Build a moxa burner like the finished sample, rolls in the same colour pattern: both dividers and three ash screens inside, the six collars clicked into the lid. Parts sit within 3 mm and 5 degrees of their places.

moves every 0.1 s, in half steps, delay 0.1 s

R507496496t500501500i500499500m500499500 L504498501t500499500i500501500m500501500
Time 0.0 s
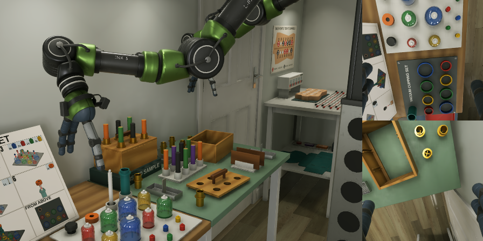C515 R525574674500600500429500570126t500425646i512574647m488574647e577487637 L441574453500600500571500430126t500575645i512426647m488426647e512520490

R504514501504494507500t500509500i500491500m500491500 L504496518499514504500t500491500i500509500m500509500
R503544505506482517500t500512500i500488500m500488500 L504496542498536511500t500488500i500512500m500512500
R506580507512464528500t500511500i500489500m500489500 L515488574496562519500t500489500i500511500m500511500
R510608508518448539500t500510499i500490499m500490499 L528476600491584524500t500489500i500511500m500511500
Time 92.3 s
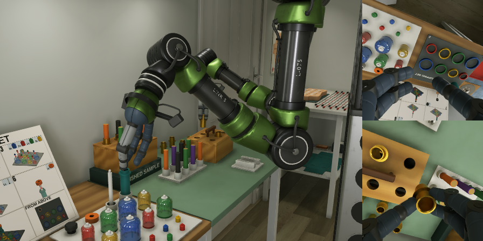C515 R523590624498599487493487401013t500486643i512517646m488515645e588566568 L471568432472596503470495405025t500521645i512479646m488480646e560568457

R514544618502524500500
R510568578502516500500
R506576542
R502568518
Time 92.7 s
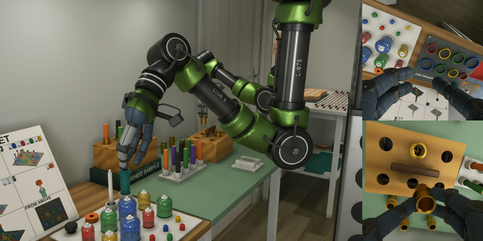C515 R525595644497599488479487403013t500486643i512517646m488515645e582564577 L471568432472596503470495405025t500521645i512479646m488480646e560568457

R501544506t500531482i500467482
hold
hold
R502502500
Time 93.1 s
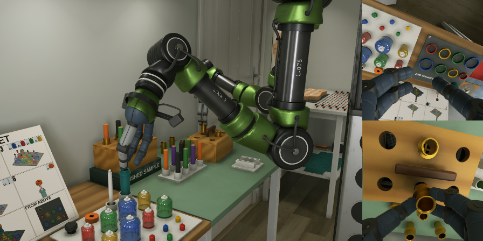C515 R525603647497599488477488403013t500486643i512517646m488515645e583564577 L472568432472596503470495405025t500521645i512479646m488480646e560568457

R502500500
hold
R502500500
R500504500500500498500
R498508500501500494500
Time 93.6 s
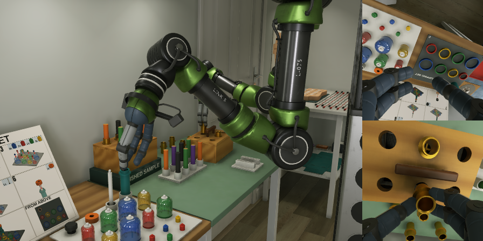C515 R525604647497599488477488403013t500486643i512517646m488515645e583564577 L471568432472596503470495405025t500521645i512479646m488480646e560568457

R498514500
R500516500
hold
R502506498
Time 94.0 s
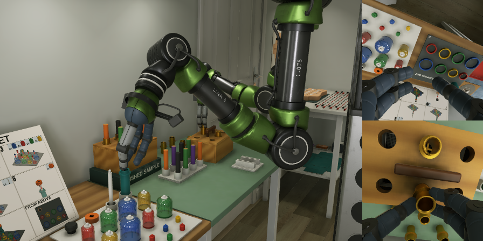C515 R524606647500599489477489403013t500486643i512517646m488515645e582564577 L471568432472596503470495405025t500521645i512479646m488480646e560568457

hold
hold
hold
R502512500
R502526500
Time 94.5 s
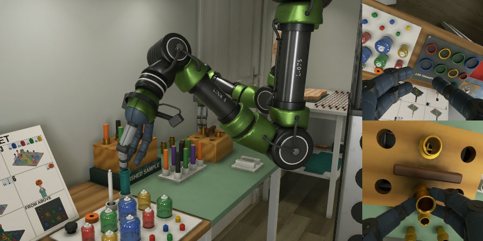C515 R524607647500599489477489403013t500486643i512517646m488515645e582564577 L471568432472596503470495405025t500521645i512479646m488480646e560568457

R502536500
R502538500
R502534500
R502530500
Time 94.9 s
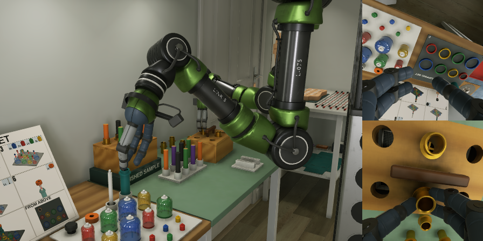C515 R524611647500599489477489403013t500486643i512517646m488515645e583564577 L471568432472596503470495405025t500521645i512479646m488480646e560568457

R502526500
R502530500
R502532500t500533479i500470485
R502530500
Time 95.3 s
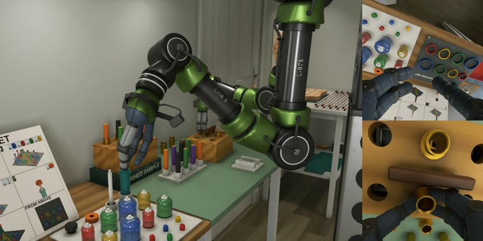C515 R524613647499599490477490403013t500486643i512517645m488515645e583564577 L472568431472596504470495405025t500521645i512479646m488480646e560568457

R502518500
R502506500
R502498498
R502494498
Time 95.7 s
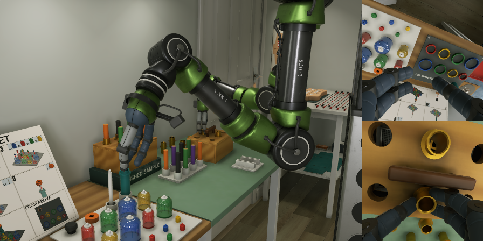C515 R524613647499599489477489403013t500486643i512517645m488515645e583564577 L472568431472596503470495405025t500521645i512479646m488480646e560568457

hold
hold
hold
hold
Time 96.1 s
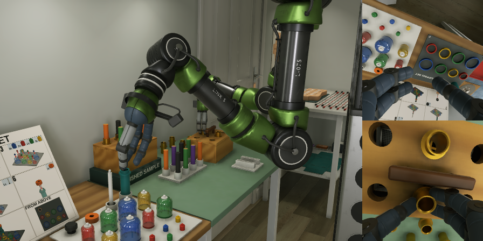C515 R524613647500599489477489403013t500486643i512517646m488515645e583564577 L471568432472596503470495405025t500521645i512479646m488480646e560568457

R502494500
hold
Rt500526486i500476490m500479491
R502500500t500509496i500491497m500492497
R502502500t500499500i500501500m500501500
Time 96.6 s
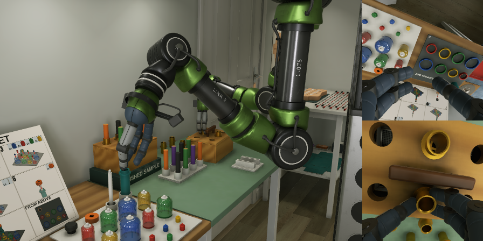C515 R524613647500599489477489403013t500486643i512517646m488515645e583564577 L471568432472596503470495405025t500521645i512479646m488480646e560568457

Rt500498500i500502500m500502500
Rt500497500i500503500m500503500
hold
Ri500502500
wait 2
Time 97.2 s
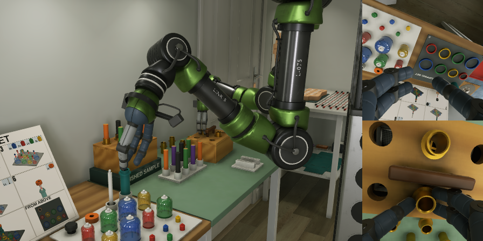C515 R524613647500599489477489403021t500482643i512521646m488519645e583564577 L471568432472596503470495405025t500521645i512479646m488480646e560568457

R502476500
R498454498i500499500
R471448498500498500500
R440462496500496502500t500499500i500501500m500502500
R401494495500492502500t500496501i500502500m500503500
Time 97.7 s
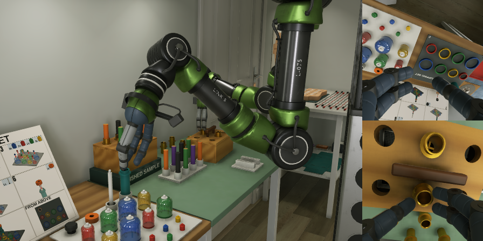C515 R524609647500599489477489403022t500482643i512521646m488519645e582564577 L471568432472596503470495405025t500521645i512479646m488480646e560568457

R370522494500490502500t500495502m500503501
R350542494500490502500t500495502i500502500m500503501
R343550491500488502500t500496501
R353548491501490504500
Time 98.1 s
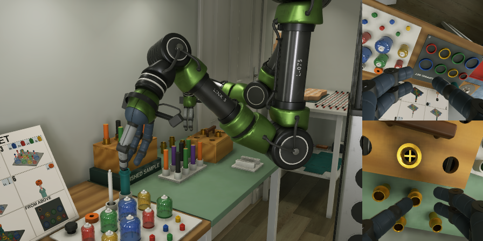C515 R506610646500599489481489402028t500478645i512523646m488522646e571559582 L471568432472596503470495405025t500521645i512479646m488480646e560568457

R372544491501490504500
R405540493
R436536495
R465524497
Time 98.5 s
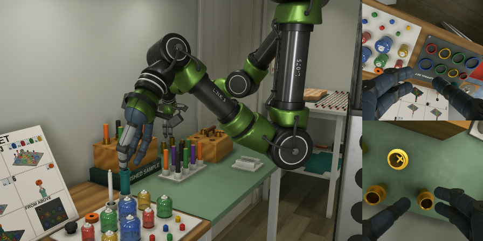C515 R485617645500599489487489402031t500475645i512524646m488523646e556550588 L471568432473596503470495405025t500521645i512479646m488480646e560568457

R485512497500498502500
R496504499
hold
hold
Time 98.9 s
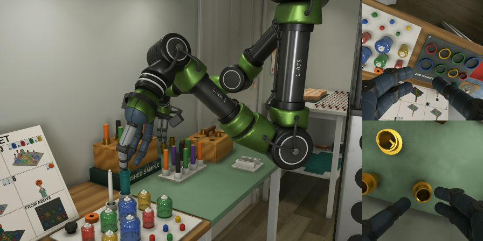C515 R480621645499599489488489401031t500475645i512524646m488523646e551547589 L471568432472596503470495405025t500521645i512479646m488480646e560568457

hold
R502512500
R502526500
R502536500
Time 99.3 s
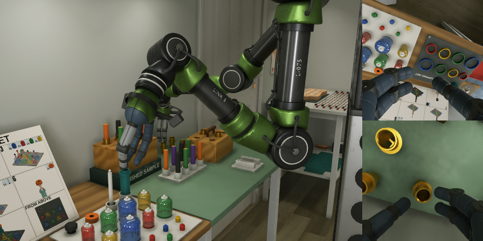C515 R480622645499599489488489401031t500475645i512524646m488523646e551547589 L471568432472596503470495405025t500521645i512479646m488480646e560568457

R502536500t500503500i500496500m500496500
R502528498t500511500i500489500m500489500
Rt500509497i500493498m500493498
R502506500502500502500t500501500i500498500m500498500
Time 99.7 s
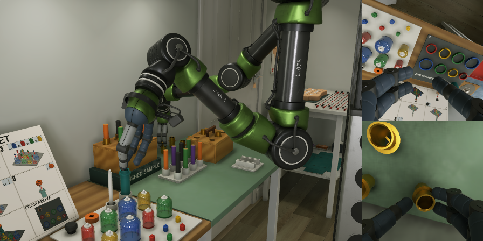C515 R480627645499599489488489401021t500481645i512518647m488518647e550545590 L471568432472596503470495405025t500521645i512479646m488480646e560568457

Rt500503499i500497499m500497499
R502500500t500518493i500485495m500485495
R502500500500500500500t500532482i500474488m500474488
Rt500536477i500470484m500470484
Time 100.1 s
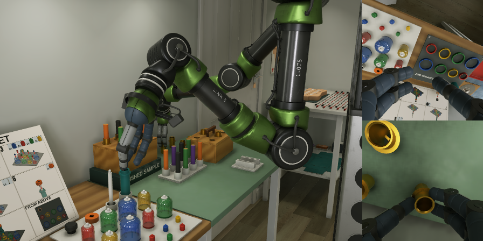C515 R480628645498599490488490401015t500484644i512516646m488516646e550546590 L471568432472596503470495405025t500521645i512479646m488480646e560568457

Rt500534479i500470485
Rt500532480i500469484
R504496499m500471485
R510478500
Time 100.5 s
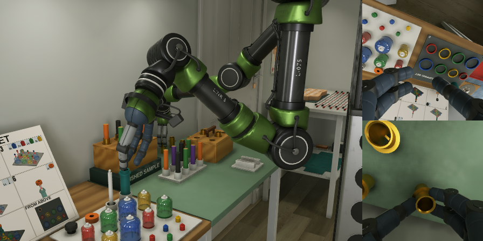C515 R480628645499599490488490401013t500486643i512516646m488515645e550545590 L471568432472596503470495405025t500521645i512479646m488480646e560568457

R520458500
R546434503
R573418506
R600404508
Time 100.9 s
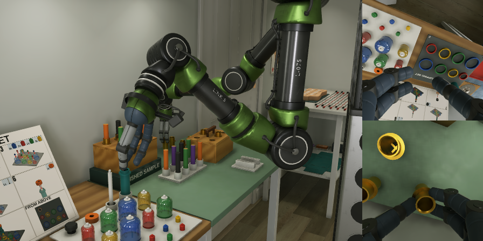C515 R484622645499599490488490401013t500486643i512516646m488515645e553548589 L471568432473596503470495405025t500521645i512479646m488480646e560568457

R616396509
R631394510498498500500
R637398511
R644406514
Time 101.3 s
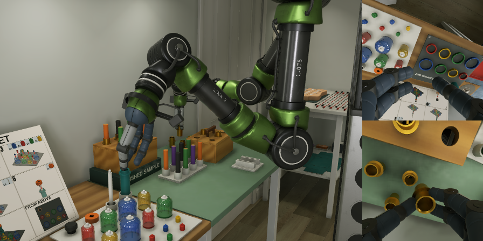C515 R501606647498599490488490401013t500486643i512516646m488515645e567557584 L472568432472596503470495405025t500521645i512479646m488480646e560568457

R650414515
R656428513
R660442515498498498500
R658470515
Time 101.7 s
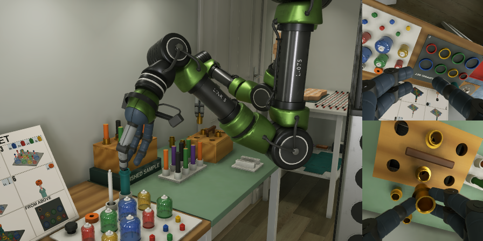C515 R523593650498599489489489401013t500486643i512516646m488515645e579562580 L471568432472596503470495405025t500521645i512479646m488480646e560568457

R648498513
R614538510
R575566505
R539574502
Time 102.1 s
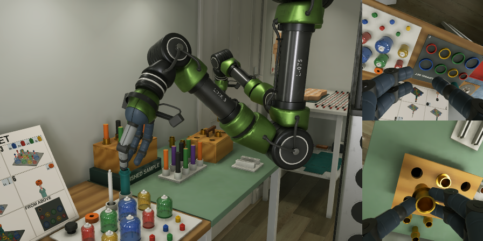C515 R543592652498599488490488401013t500486643i512516646m488515645e590565575 L472568432472596503470495405025t500521645i512479646m488480646e560568457

R518566500
R508544498
hold
hold
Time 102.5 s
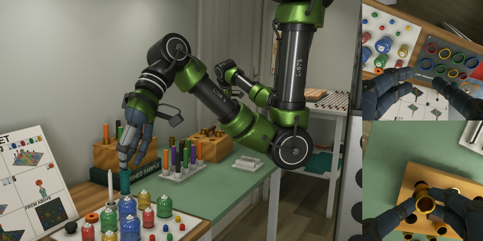C515 R548603652498599488490488401013t500486643i512516646m488515645e593566572 L471568432473596503470495405025t500521645i512479646m488480646e560568457

Rt500532481i500469483
hold
hold
R500504498502500498500
R500510498
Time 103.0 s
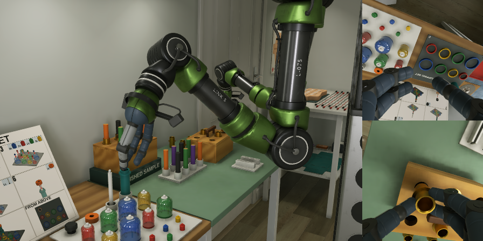C515 R548604652498599488489488401013t500486643i512516646m488515645e593567571 L471568432472596503470495405025t500521645i512479646m488480646e560568457

R500514498
R500516498500500498500
hold
hold
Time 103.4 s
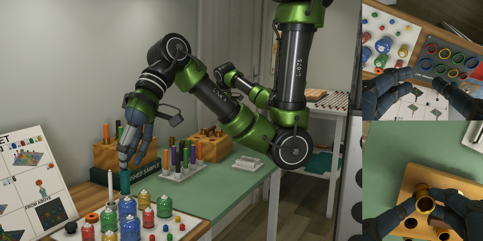C515 R548606652500599489489489401013t500486643i512516646m488515645e593567571 L471568432472596503470495405025t500521645i512479646m488480646e560568457

R502502500
hold
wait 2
R502512498
R502526498
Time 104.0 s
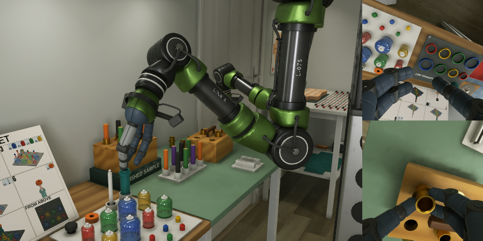C515 R548607652500599488489489401013t500486643i512516646m488515645e593567571 L471568432472596503470495405025t500521645i512479646m488480646e560568457

R502536498t500531482i500468483
R502538500
R502534500
R502530500
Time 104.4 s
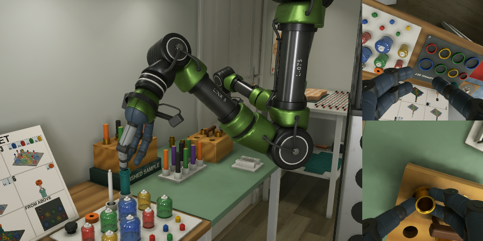C515 R548612652500599488489488401013t500485643i512516646m488514645e594567570 L471568432472596503470495405025t500521645i512479646m488480646e560568457

R502526500
R502532498
Rt500533479i500470485
hold
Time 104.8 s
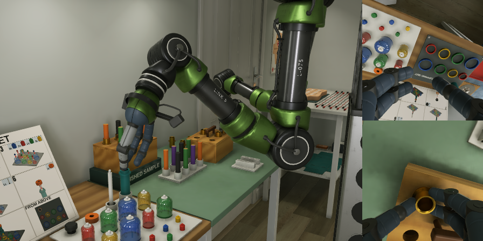C515 R548613652500599489489489401013t500486643i512516645m488515645e594567571 L472568431472596504470495405025t500521645i512479646m488480646e560568457

R502518500
R502506500
R502498500
R502494500
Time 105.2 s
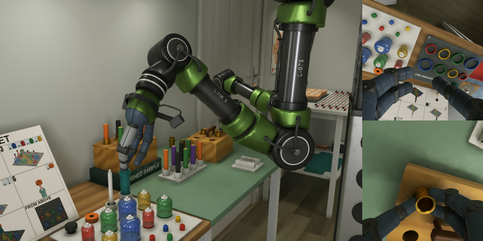C515 R548613652500599489489489401013t500486642i512516645m488515645e594567571 L472569431472596503470495405025t500521645i512479646m488480646e560568457

hold
hold
R502494498
hold
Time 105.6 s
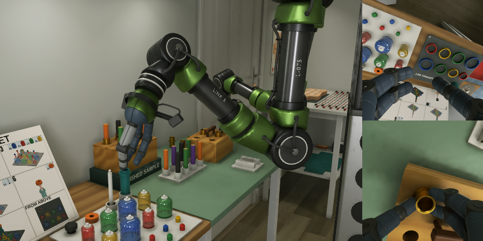C515 R548613652500599488489488401013t500486643i512516646m488514645e594567570 L471568432472596503470495405025t500521645i512479646m488480646e560568457

R502494498
hold
Rt500526486i500477490m500478490
R502500500t500509496i500492497m500492497
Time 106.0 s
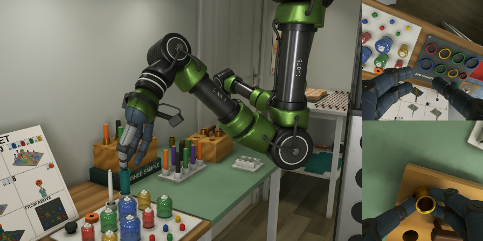C515 R548613652500599489489489401013t500486643i512516646m488514645e594567570 L471568432472596503470495405025t500521645i512479646m488480646e560568457

R502502500t500499500i500501500m500501500
Rt500498500i500502500m500502500
Rt500497500i500503500m500503500
R502500500
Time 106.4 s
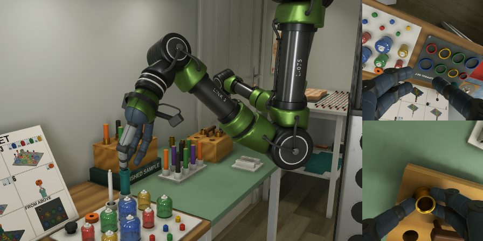C515 R548613652500599488489489401018t500483643i512519646m488517646e594567570 L471568432472596503470495405025t500521645i512479646m488480646e560568457

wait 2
Rt500501500
R502496498
R502478498
R498456498
R479434498
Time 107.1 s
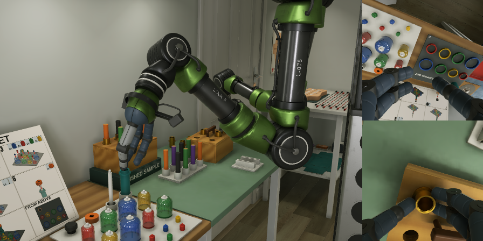C515 R548613652500599488489489401020t500482643i512520646m488519646e594567570 L471568432472596503470495405025t500521645i512479646m488480646e560568457

R455426499t500499500i500501500m500501500
R416438499t500496501i500503500m500503500
R384462499t500495501m500504500
R361496497500502502500t500495502
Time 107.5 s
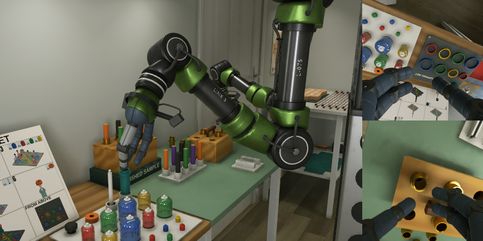C515 R542603652500599489489489401022t500481643i512521646m488520646e590566574 L472568432472596503470495405025t500521645i512479646m488480646e560568457

R353524497t500496502m500503501
R359550498502502502500
R369568498t500498501
R387576496t500499500i500501500
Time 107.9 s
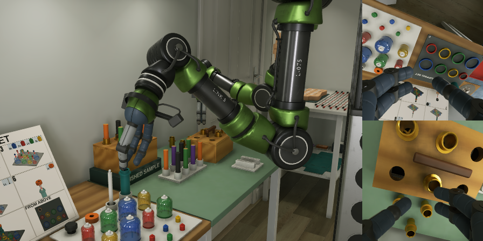C515 R520604652500599489489489401031t500476645i512523646m488523646e579562581 L471568432472596503470495405025t500521645i512479646m488480646e560568457

R407576496
R436566497
R459554498501500504500
R479534498
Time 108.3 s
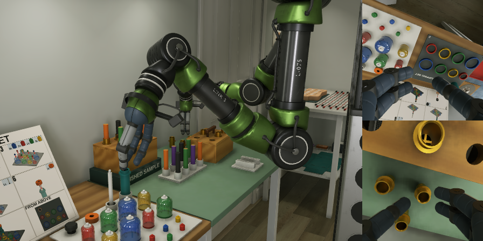C515 R504616652500599489488489401032t500475645i512524646m488524647e569558585 L471568432472596503470495405025t500521645i512479646m488480646e560568457

hold
R500506500
hold
R502500500
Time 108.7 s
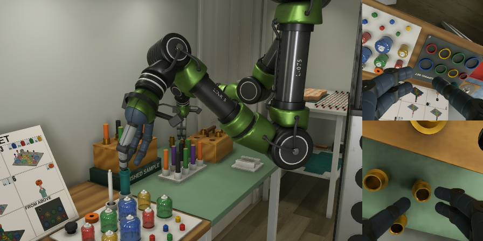C515 R501621652499599489488489401032t500475645i512524646m488524647e568557586 L471568432472596503470495405025t500521645i512479646m488480646e560568457

hold
R502502500
R502514500
R502526500
R502534500
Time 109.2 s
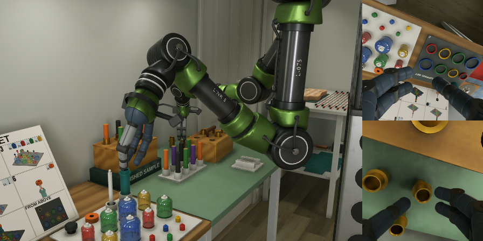C515 R501622652499599490488489401032t500475645i512524646m488524647e568557586 L471568432472596503470495405025t500521645i512479646m488480646e560568457

R502534500t500504500i500497500m500495500
R502526500t500511500i500489500m500489500
R502516500t500511500
Rt500510497i500493498m500492497
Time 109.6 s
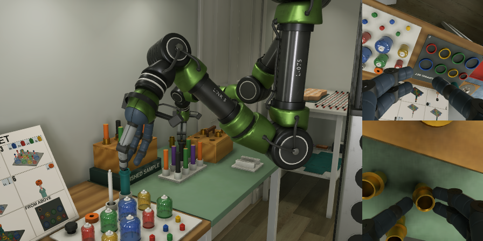C515 R502627652499599489488489401021t500481645i512519646m488518647e567556587 L471568432472596503470495405025t500521645i512479646m488480646e560568457

Rt500522489i500483493m500482492
Rt500533478i500472486m500472485
Rt500535477i500470485m500470484
Ri500469484m500469484
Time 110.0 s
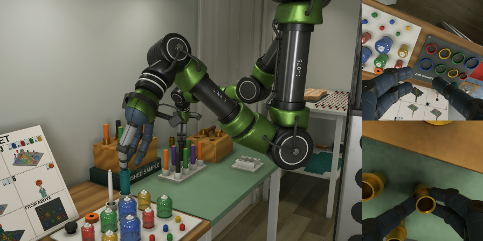C515 R502628652499599490488490401014t500486643i512517646m488516646e567556587 L471568432472596503470495405025t500521645i512479646m488480646e560568457

Rt500532480
R502496498
R502478498
R502454498
R503422493
R505396487
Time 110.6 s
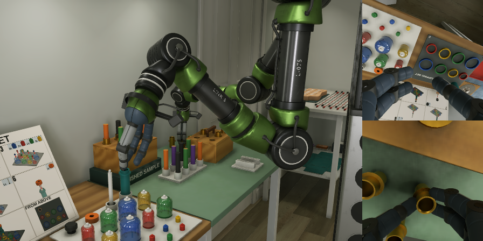C515 R501625652498599490488489401013t500486643i512517646m488516646e567557586 L471568432472596503470495405025t500521645i512479646m488480646e560568457

R512382467
R521380445
R541400412
R563424389
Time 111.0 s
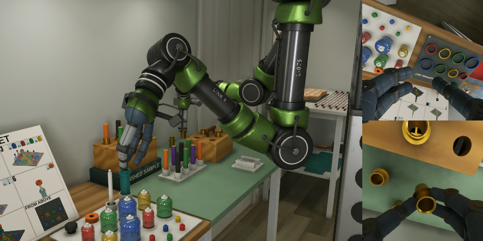C515 R503609648498599490488490401013t500486643i512517646m488516646e570559583 L471568432472596503470495405025t500521645i512479646m488480646e560568457

R593456385498500498500
R616480395
R626500417
R621512441496498499500
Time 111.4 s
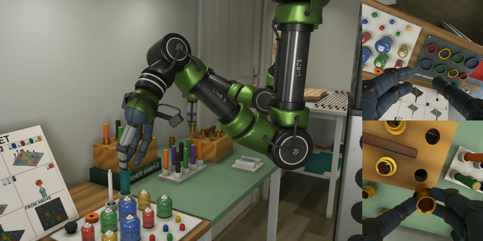C515 R514600632498599490488490401013t500486643i512517646m488516646e582565572 L471568432473596503470495405025t500521645i512479646m488480646e560568457

R597522464
R567526480
R539522490
hold
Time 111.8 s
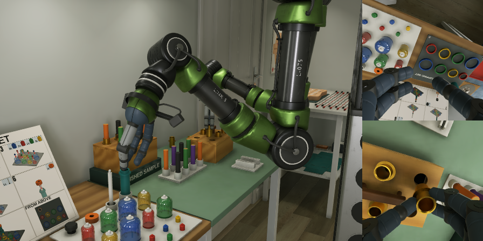C515 R530602624498599488489488401013t500486643i512517646m488516646e596567563 L472568432472596503470495405025t500521645i512479646m488480646e560568457

hold
Rt500531481m500468483
hold
hold
R502504500
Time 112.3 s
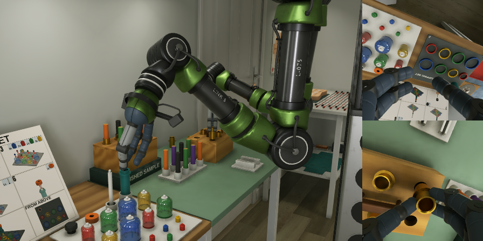C515 R533604624499599488489488401013t500486643i512517646m488516646e597568562 L471568432472596503470495405025t500521645i512479646m488480646e560568457

R502510500500500502500
R502514500
R502516500
R502512500
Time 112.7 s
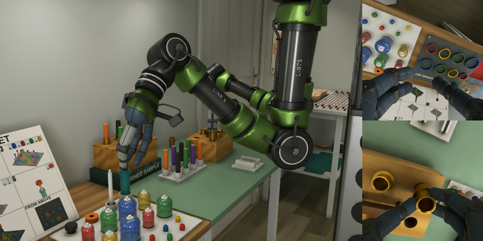C515 R533606624498599488489488401013t500486643i512517646m488516646e598568562 L471568432472596503470495405025t500521645i512479646m488480646e560568457

hold
hold
hold
Rt500531482i500468483
hold
